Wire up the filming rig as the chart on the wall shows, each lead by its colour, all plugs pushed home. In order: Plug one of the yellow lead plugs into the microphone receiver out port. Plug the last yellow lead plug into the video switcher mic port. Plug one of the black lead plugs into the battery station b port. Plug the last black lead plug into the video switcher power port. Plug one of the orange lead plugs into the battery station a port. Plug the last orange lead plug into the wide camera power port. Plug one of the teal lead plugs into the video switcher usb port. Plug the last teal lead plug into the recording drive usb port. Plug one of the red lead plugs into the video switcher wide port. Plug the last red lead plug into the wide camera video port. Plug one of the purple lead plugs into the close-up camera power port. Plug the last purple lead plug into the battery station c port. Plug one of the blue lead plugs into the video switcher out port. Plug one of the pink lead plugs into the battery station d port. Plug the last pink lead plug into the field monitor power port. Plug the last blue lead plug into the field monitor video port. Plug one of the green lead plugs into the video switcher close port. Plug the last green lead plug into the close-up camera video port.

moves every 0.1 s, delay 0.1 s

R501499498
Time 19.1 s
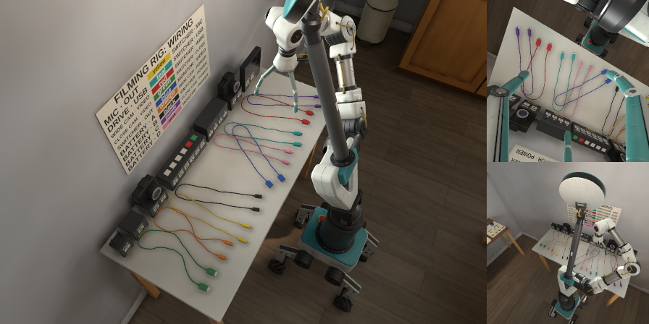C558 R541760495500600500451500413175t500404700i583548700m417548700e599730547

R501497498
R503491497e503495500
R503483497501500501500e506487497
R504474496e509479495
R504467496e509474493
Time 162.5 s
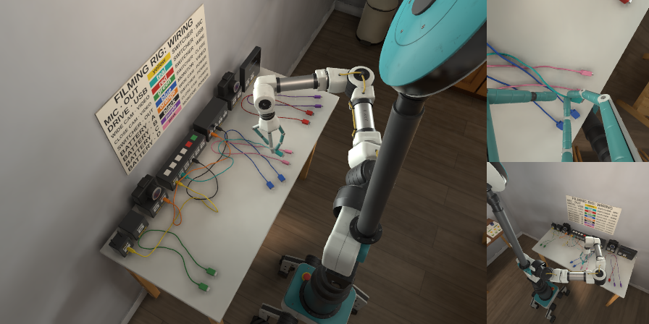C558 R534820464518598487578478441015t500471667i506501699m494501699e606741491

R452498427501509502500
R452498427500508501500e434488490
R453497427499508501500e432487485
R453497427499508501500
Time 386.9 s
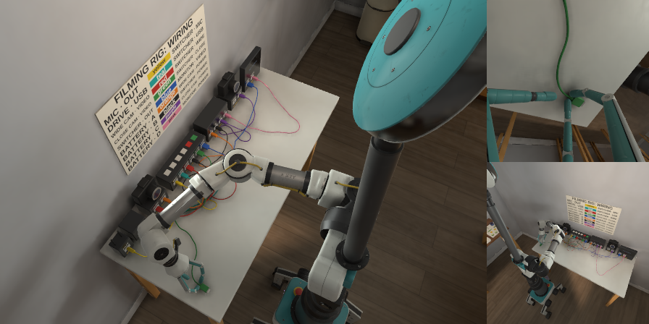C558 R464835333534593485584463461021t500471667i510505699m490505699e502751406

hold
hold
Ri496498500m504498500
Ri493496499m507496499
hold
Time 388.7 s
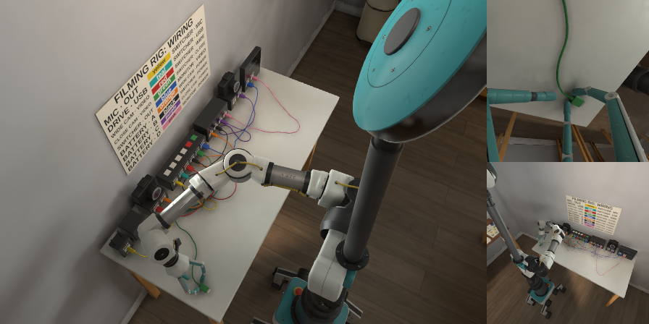C558 R464835333534593485584463461030t500471667i516507698m484507698e502751406

Ri494498501m506498501
hold
Ri498499500
hold
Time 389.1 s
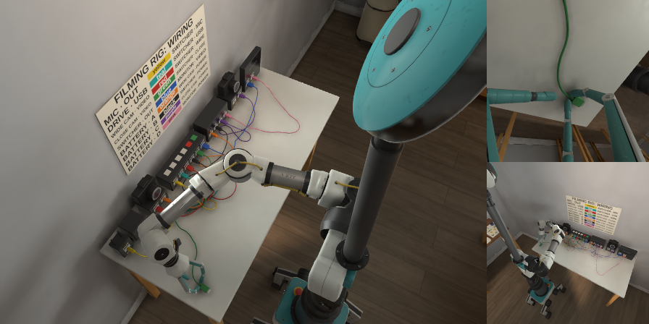C558 R464835333534593485584463461022t500471667i510505699m490505699e502751406

hold
R501500499500503500500
R502500500500506500500
R503500500500508500500
R503500500500508500500
R502500499500506500500i499500501
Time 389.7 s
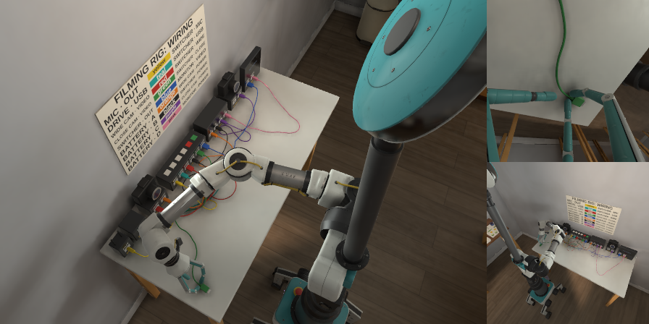C558 R464835333533593483582463456021t500471667i510505699m490505699e502751408

R502500499500504500500
Ri499501501
Ri499502501
R501500498500501500500
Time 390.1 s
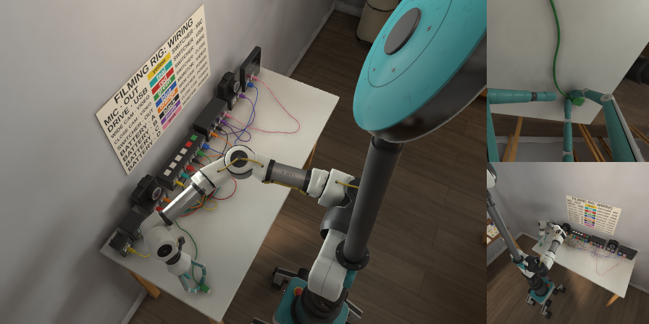C558 R464835333532593481580463453021t500471667i509505699m490505699e503750409

Ri501502501
Ri502501501
Ri503500500
R501500499i493494497m507496499
Ri487490495
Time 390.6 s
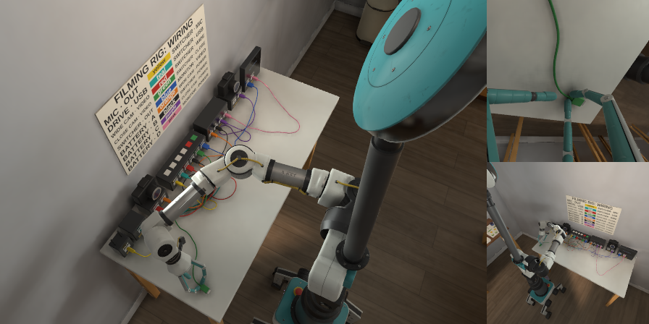C558 R464835332532593481579463452021t500471667i509506700m490505699e503751409

Ri485488494m506497499
Ri484489493m511495497
Ri483491493m516495496
Ri482494493m519496494
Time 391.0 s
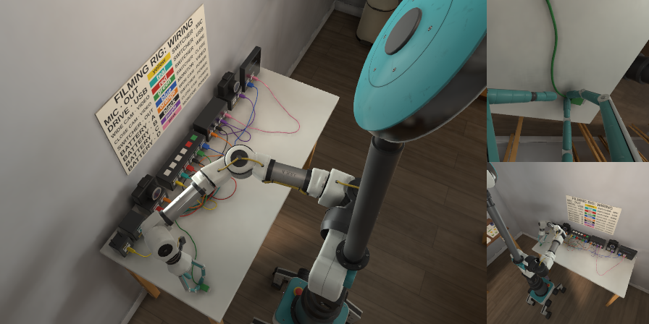C558 R465834332532593481579462452015t500471667i504499698m491502699e503750409

Ri482499493m522496492
Ri482502493m524498491
Ri481505493m525499491
Ri481507493m525500491
Ri480506492
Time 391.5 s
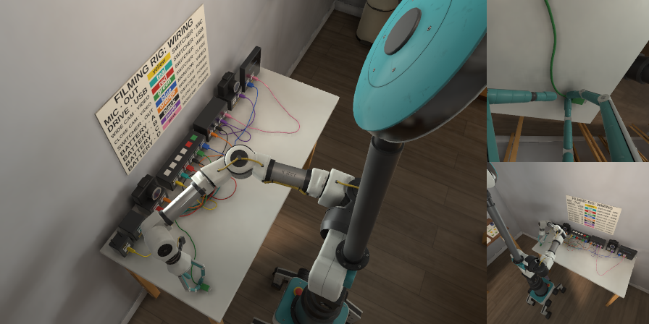C558 R464835333532593480579463452016t500471667i505502698m494506700e503751409

Ri478504492
Ri476501491m521493491
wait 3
R500499499
R500497499
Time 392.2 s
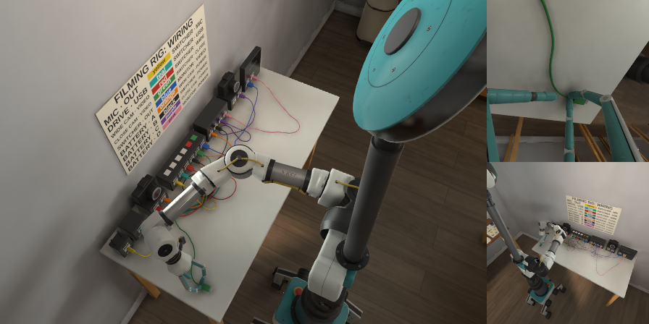C558 R465835333532593481579463452017t500471667i505504698m494508700e503751409

R500495499
R501490500500499500500
R503485502500497500500
R506479510500491500500
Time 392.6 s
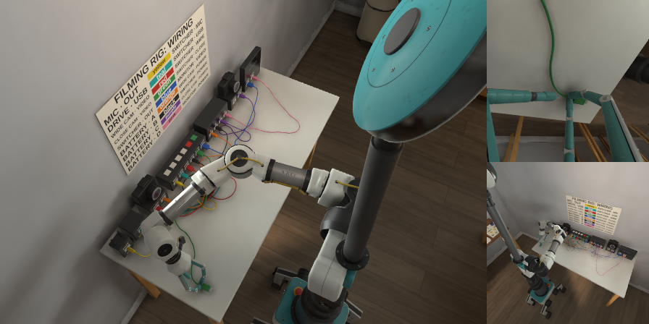C558 R465833333532593481580463453017t500471667i505504698m494508700e503749410

R510476519500484500500e504483507
R517475533500473500500
R523475545500464500500
R530478556500460500500
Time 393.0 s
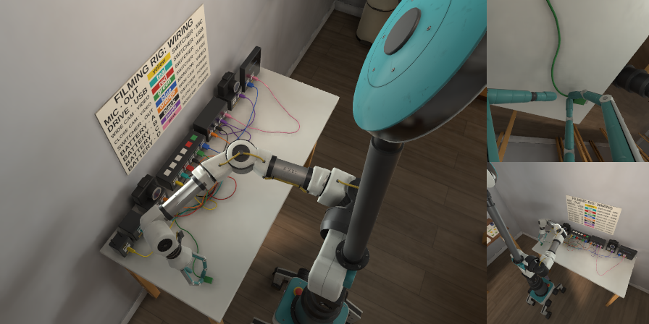C558 R468826340535593487588463469017t500471667i505504698m494508700e505743414

R533482563501460499500
R536487568501466499500
R537491570501472499500
R537494572501478499500
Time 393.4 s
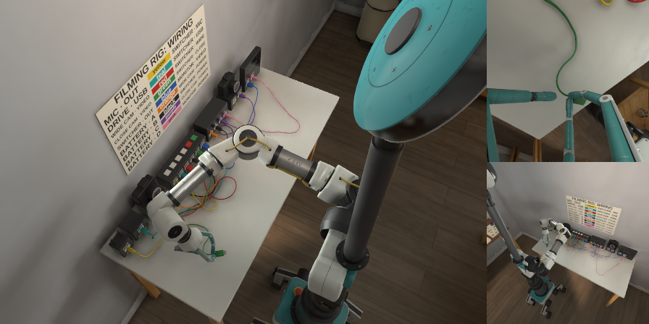C558 R478821362537593502593463507017t500471667i505504698m494507700e513738427

R537496573501482499500e540490552
R537497573501484499500e544491551
R538497572501486499500e548493550
R538497572501486500500e553494549
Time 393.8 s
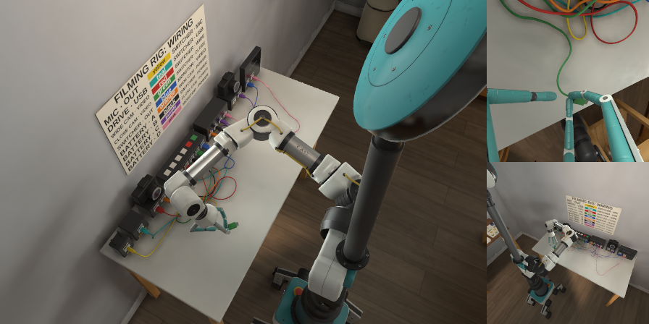C558 R489820383536593509590463524017t500471667i505504698m494507700e523735440

R538498572500486500500e555495545
R538498573500486499500
R538497573501486499500
R538498573501486499500
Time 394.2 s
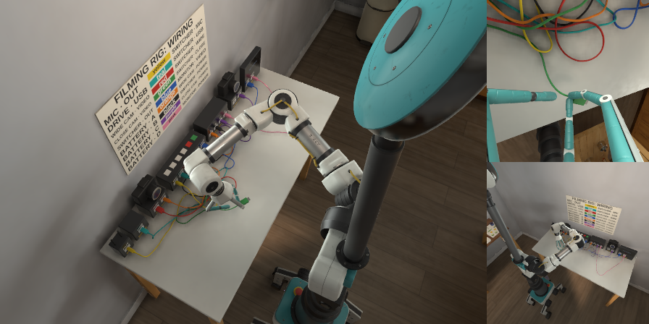C558 R502819410533593515584464539017t500471667i505504698m494507700e545733459

R538497572501486500500
R538497572501486500500e568503528
R538497571501486499500e569504524
R535498566501487499500e565506519
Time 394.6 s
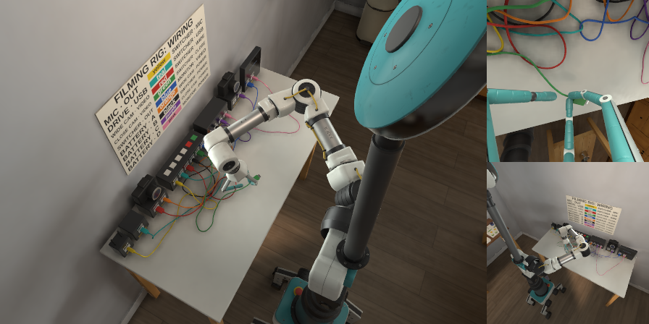C558 R512819431531593520578463550017t500471667i505504698m494507700e561734467

R531498558501489499500e557507514
R524498545501492499500e547506510
R517498532501494500500e534505506
R510498518
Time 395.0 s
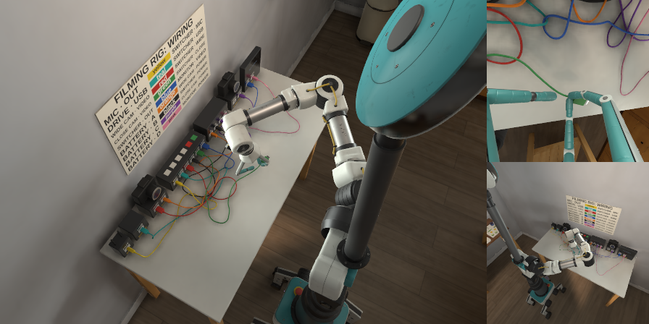C558 R523819453528593524570463561017t500471667i505504698m494507700e583736472

hold
hold
hold
hold
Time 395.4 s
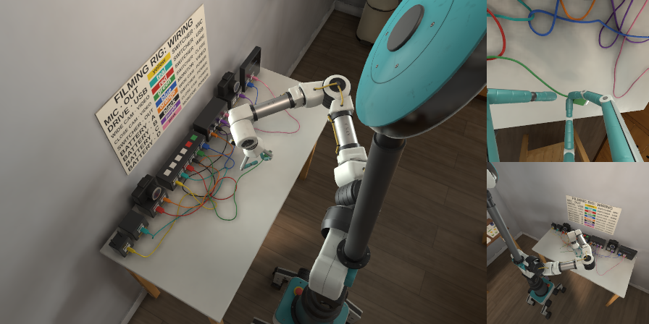C558 R525819457527593525569463562017t500471667i505504698m494507700e585736473

B500497500
B500489500
B500477500
B499464500
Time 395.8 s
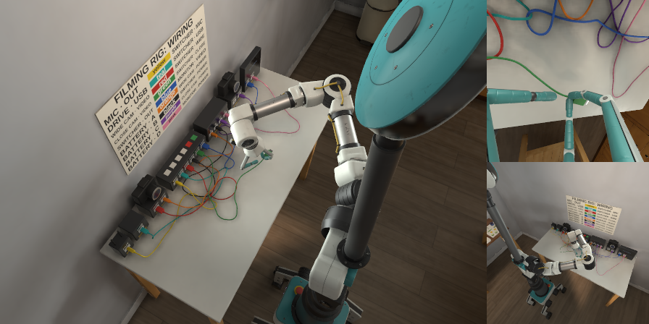C558 R525818458528593526569462562017t500471667i505504698m494507700e586736474

B499453500
B499445500
B499440500
B499437500
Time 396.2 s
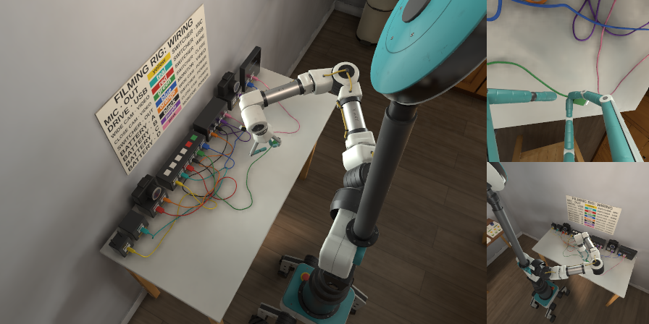C558 R538819479528593525569463562017t500471667i505504698m494507700e599736496

B499437500
B499439500
B499443500
B499449500
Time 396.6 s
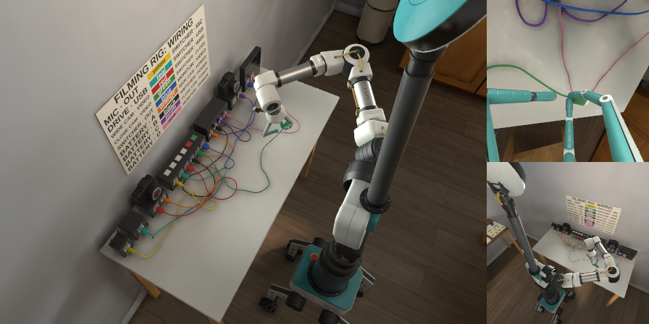C558 R549819500527593525569463562017t500471667i505504698m494507700e609736513

B499458500
B499469500
B500481499
hold
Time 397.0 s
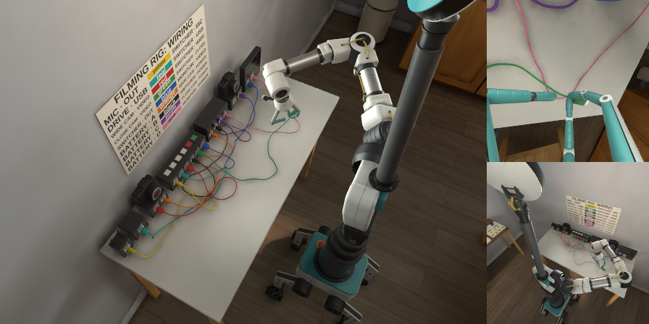C558 R557819514527593525569463562017t500471667i505504698m494507700e616736529

hold
hold
hold
hold
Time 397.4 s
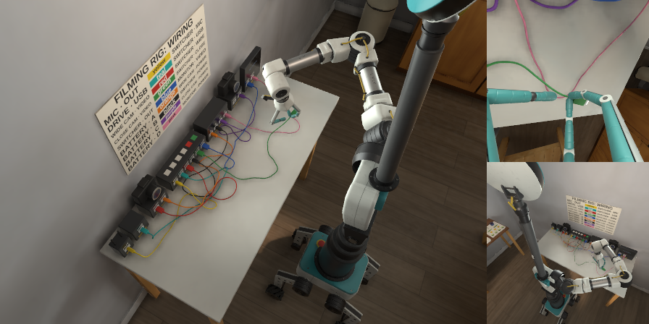C558 R557818513528593526569462562017t500471667i505504698m494507700e617736530

R502500502
hold
hold
hold
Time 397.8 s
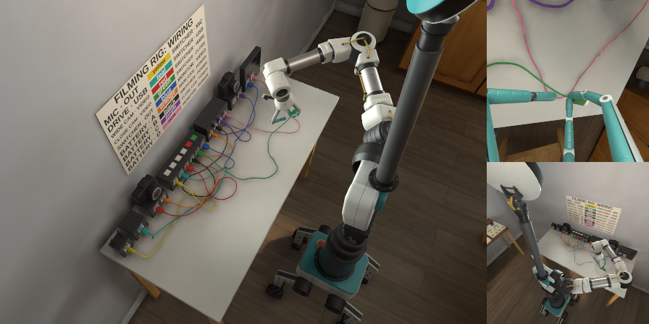C558 R557819515528593525569463562017t500471667i505504698m494507700e618736531

R499498501500494500500
R498498504500487500500
R497497509500475500500
R495496513500464500500
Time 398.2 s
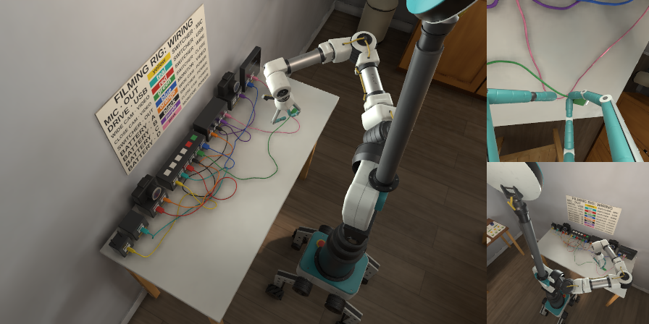C558 R556819516525593528562463569017t500471667i505504698m494507700e619736531

R491496517500452500500
R486496520500444500500e532505501
R478497520501439500500e534506501
R469498518501438500500e528505500
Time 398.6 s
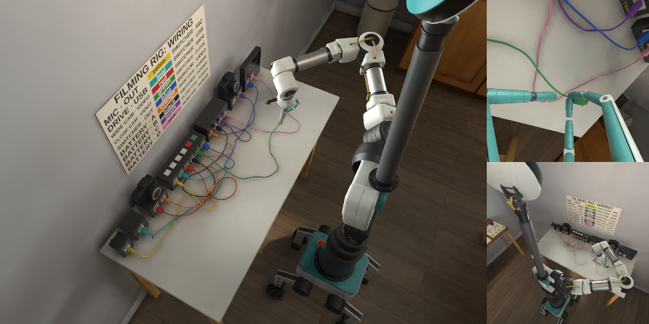C558 R552818522509593536523463590017t500471667i505504698m494507700e625737531

R456499516501439500500
R445500514501440500500
R441501512501441500500
R441502510501443501500
